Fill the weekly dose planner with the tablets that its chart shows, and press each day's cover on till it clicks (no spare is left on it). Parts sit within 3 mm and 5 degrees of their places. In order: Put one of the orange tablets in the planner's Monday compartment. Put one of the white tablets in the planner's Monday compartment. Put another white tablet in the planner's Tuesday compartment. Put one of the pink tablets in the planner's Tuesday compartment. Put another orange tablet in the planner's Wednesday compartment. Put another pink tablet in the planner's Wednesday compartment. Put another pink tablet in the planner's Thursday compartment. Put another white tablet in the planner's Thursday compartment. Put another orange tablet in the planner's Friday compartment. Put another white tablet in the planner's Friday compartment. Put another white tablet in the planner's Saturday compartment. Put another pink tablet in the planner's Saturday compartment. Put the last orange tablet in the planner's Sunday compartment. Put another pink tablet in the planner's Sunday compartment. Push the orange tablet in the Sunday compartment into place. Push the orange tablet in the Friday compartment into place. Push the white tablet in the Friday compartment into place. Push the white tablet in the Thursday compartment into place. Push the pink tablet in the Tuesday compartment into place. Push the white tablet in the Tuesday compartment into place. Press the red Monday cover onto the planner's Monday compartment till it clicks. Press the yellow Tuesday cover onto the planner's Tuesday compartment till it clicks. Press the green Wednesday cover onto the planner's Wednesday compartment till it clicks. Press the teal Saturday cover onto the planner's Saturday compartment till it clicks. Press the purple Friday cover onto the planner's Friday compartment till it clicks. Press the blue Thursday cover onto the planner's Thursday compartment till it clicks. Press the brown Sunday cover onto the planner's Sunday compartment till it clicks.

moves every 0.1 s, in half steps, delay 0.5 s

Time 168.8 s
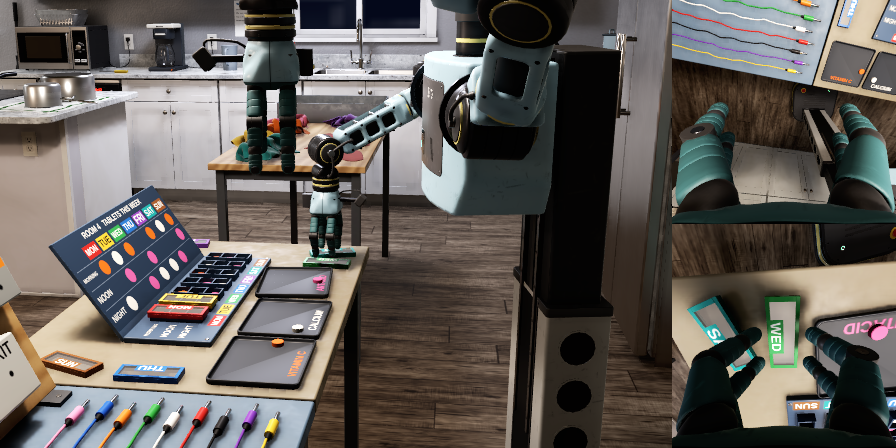C515 R493631684500600500480500402045t519469631i519530631m481530631r481470631e561542698 L480542492500600500496500600112t519566631i519434631m481434631r481566631e548495458

R502522500
hold
hold
Rt500506500i500495500m500495500r500505500
Rt500502500i500497500m500497500r500503500
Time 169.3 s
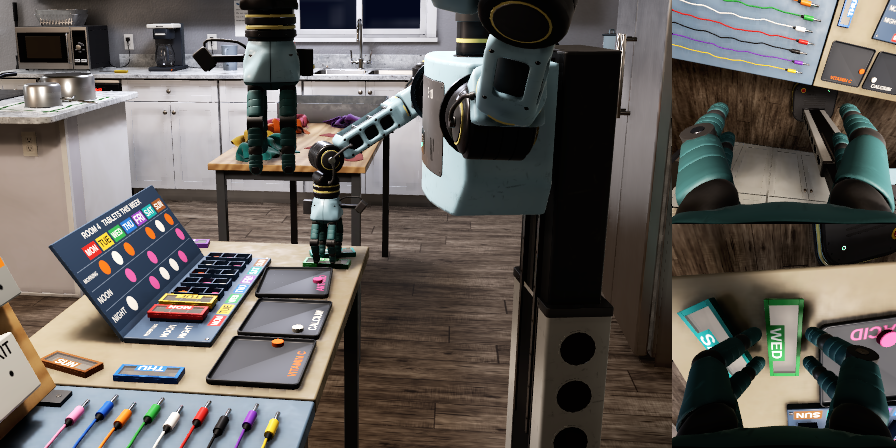C515 R494636685500600500481500402045t519469631i519530631m481530631r481470631e557541699 L480542492500600500496500600112t519566631i519434631m481434631r481566631e548495458

Rt500508498i500489498m500489498r500511498
Rt500512497i500483495m500483495r500518495
R502500498t500513497i500481495m500481495r500520495
R502488498r500519495
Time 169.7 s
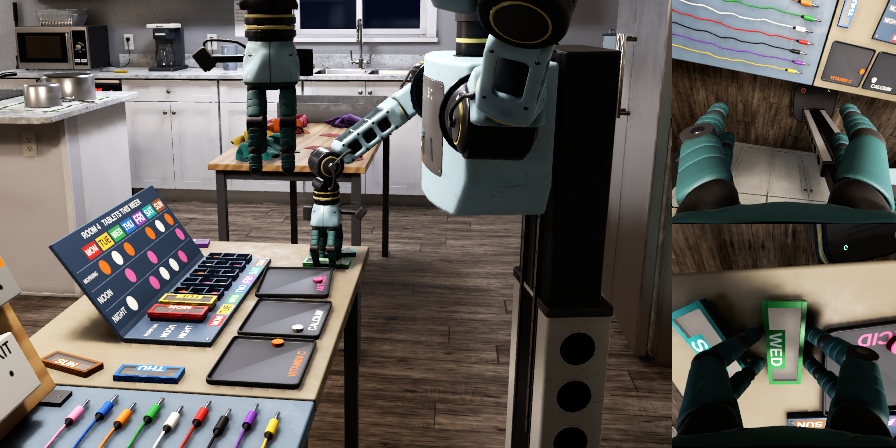C515 R494638685500600500481500402045t519469631i519530631m481530631r481470631e555540699 L480542492500600500496500600112t519566631i519434631m481434631r481566631e548495458

R499474496500500500500t500511498
R489462488
R476458474
R453458453
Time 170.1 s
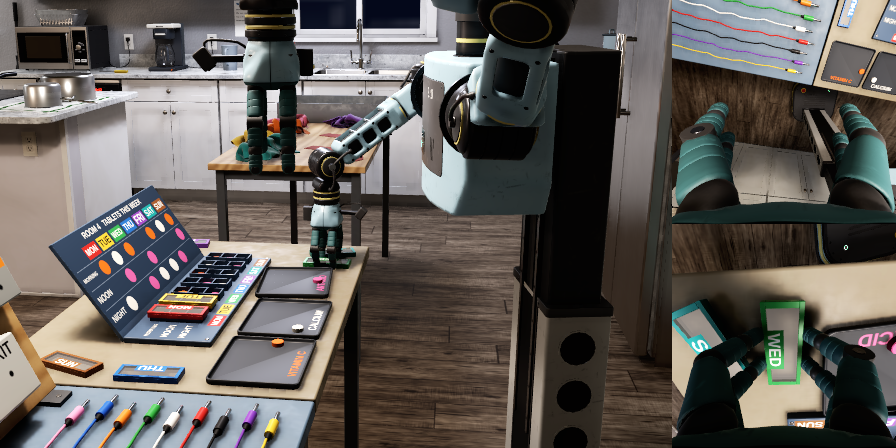C515 R494638685500600500481500402036t519473630i519526630m481526630r481473630e555540699 L480542492500600500496500600112t519566631i519434631m481434631r481566631e548495458

R431458435500498500500
R416464422
R410470415
R410478413500498500500
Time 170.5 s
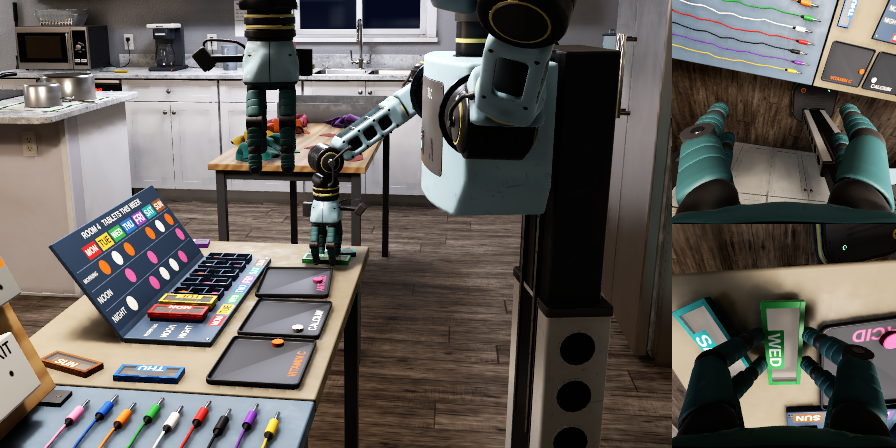C515 R493635684500600500481500402036t519474630i519525631m481526631r481474630e557540699 L480542492500600500496500600112t519566631i519434631m481434631r481566631e548495458

R410482413
R410488413e380494466
R410492413500498502500e382494456
R410496415e386494447
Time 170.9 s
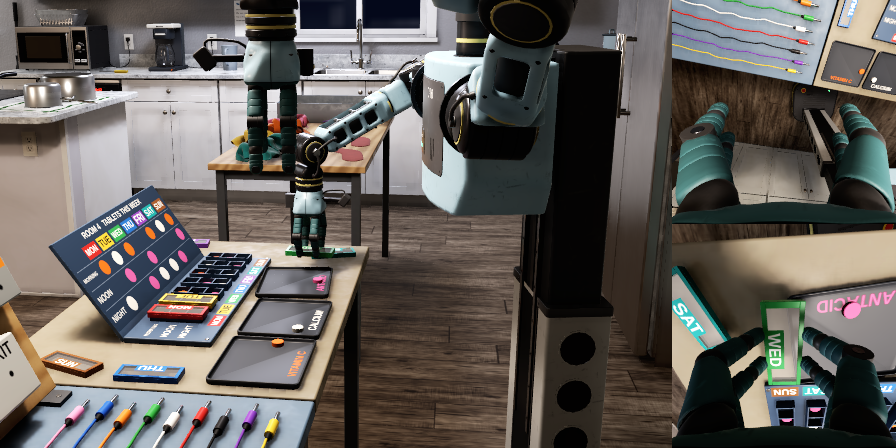C515 R482628675500600500482500402036t519474631i519525631m481526631r481474630e547540700 L480542492500600500496500600112t519566631i519434631m481434631r481566631e548495458

R410498413e393496439
R408500414498498502500
R408504414
R410508415498496502500
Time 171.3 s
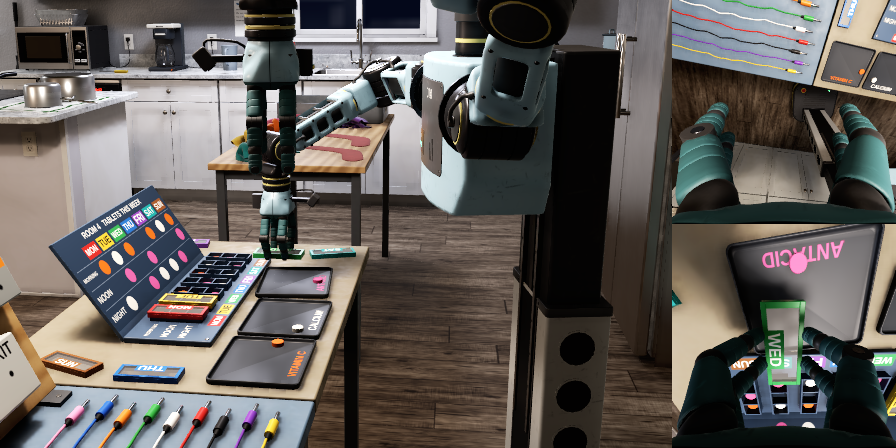C515 R466625660501600500483500402036t519474631i519525631m481526631r481474630e526540696 L480542492500600500496500600112t519566631i519434631m481434631r481566631e548495458

R412512417
R428514430
R443514445
R469518470
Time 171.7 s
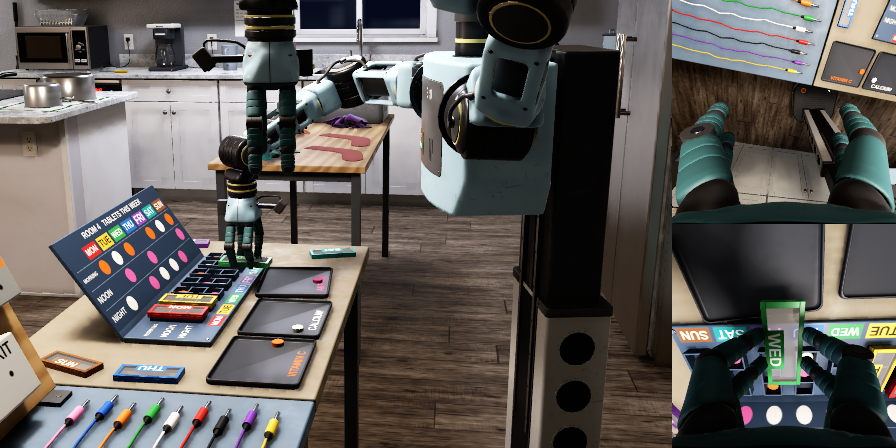C515 R452625647501600501484501401036t519474631i519525631m481526631r481474630e506539686 L480542492500600500496500600112t519566631i519434631m481434631r481566631e549496458

R487520488
R498516500
hold
hold
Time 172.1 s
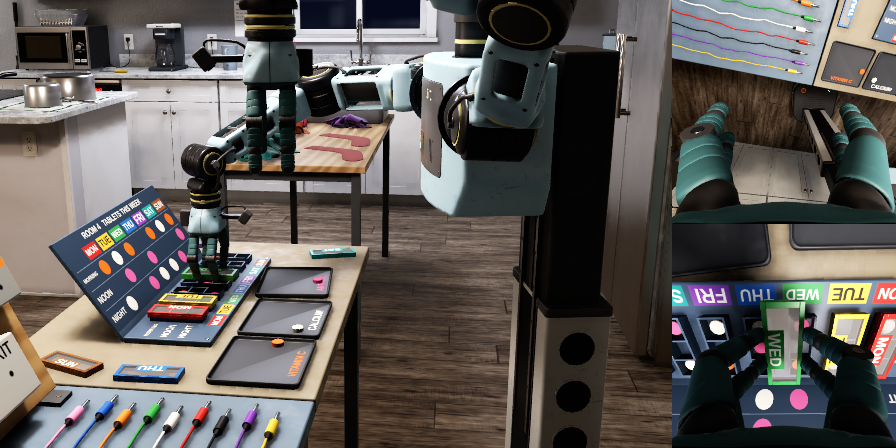C515 R434627630501600500485500401036t519474631i519525631m481526631r481474630e492542671 L480542491500600500496500600112t519566631i519434631m481434631r481566631e549496458

R502500502
hold
hold
hold
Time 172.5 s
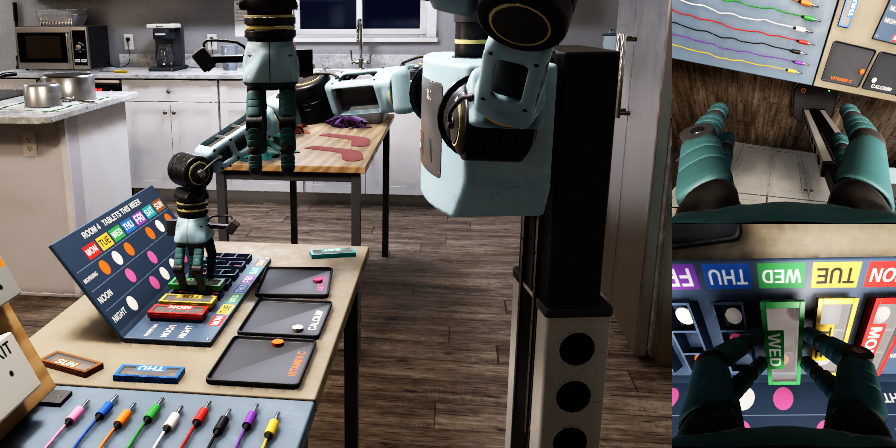C515 R430630626500600500485500401036t519474631i519525631m481526631r481474630e488544666 L480542491500600500496500600112t519566631i519434631m481434631r481566631e549496458

hold
R503498503
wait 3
R502502500t500513496i500478492m500478492r500522493
R502506500500500498500t500518494i500471488m500471488r500529489
